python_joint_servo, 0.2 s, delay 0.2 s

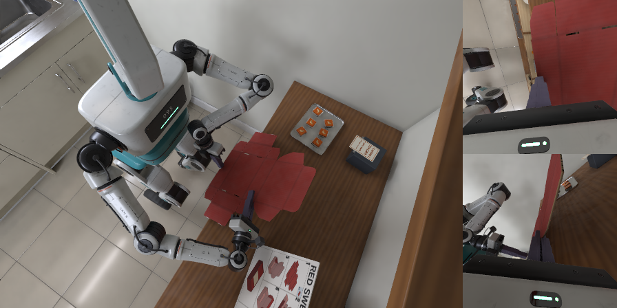R joints 54 24 -50 54 -52 85 -43, 513 -27 853, -25 94 -23, 67 0 -74, 1. L joints 78 18 -109 133 -135 94 29, 321 50 748, 41 0 -91, 91 -1 41, 0. Torso joints 278. Base. Camera 517 -281 1785, -16 36 -92, 87 50 4
right.servo_j([0.937, 0.421, -0.880, 0.943, -0.909, 1.484, -0.743])
right.gripper.move(0.001)
left.servo_j([1.359, 0.314, -1.895, 2.327, -2.356, 1.640, 0.505])
left.gripper.move(0.000)
torso.move(0.278)
base.move(0.000, 0.000, 0.000)

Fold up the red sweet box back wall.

right.servo_j([0.861, 0.515, -0.833, 1.053, -0.982, 1.406, -1.042])
right.gripper.move(0.000)
left.servo_j([1.344, 0.142, -1.884, 2.307, -2.306, 1.727, 0.629])
torso.move(0.277)
